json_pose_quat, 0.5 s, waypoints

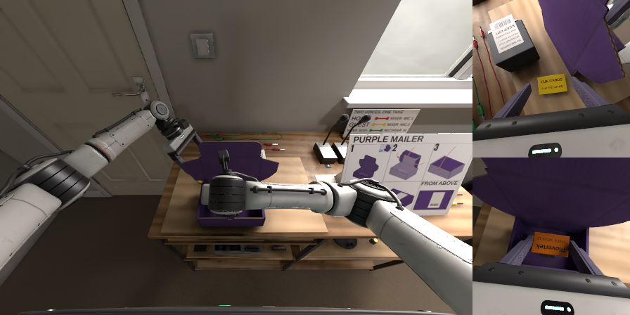R 420 17 102, 50 0 -87, 0 -100 0, 94. L 561 135 77, -15 -48 -87, -95 31 0, 107. Base. Head 0 47. Camera 149 0 571, 68 0 -73, 0 -100 0
{"right": {"position": [0.420, 0.017, 0.102], "rotation": [0.000, -0.966, 0.000, -0.259], "gripper": 0.094}, "left": {"position": [0.561, 0.135, 0.077], "rotation": [0.209, 0.567, -0.782, 0.153], "gripper": 0.107}, "base": [0.000, 0.000, 0.000], "head": [0.002, 0.820]}

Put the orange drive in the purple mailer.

{"right": {"position": [0.423, 0.017, 0.048], "rotation": [0.001, -0.966, -0.001, -0.259], "gripper": 0.084}, "left": {"position": [0.558, 0.122, 0.028], "rotation": [0.209, 0.568, -0.782, 0.153]}, "head": [0.000, 0.819]}
